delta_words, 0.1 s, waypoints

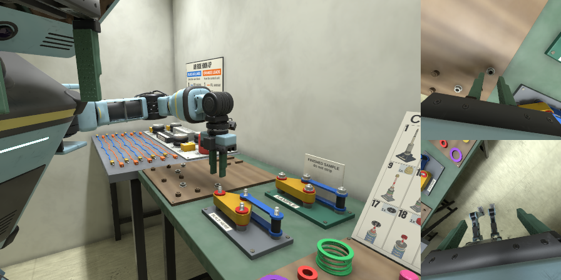R -139 6 226, 0 100 0, -10 0 -100, 110. L 21 265 741, 0 100 0, 67 0 -75, 30. Base. Camera 317, 0 22 98, 100 1 0

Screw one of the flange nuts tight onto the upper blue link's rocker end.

R right 0 L down 16 tipaway 0 B500500500
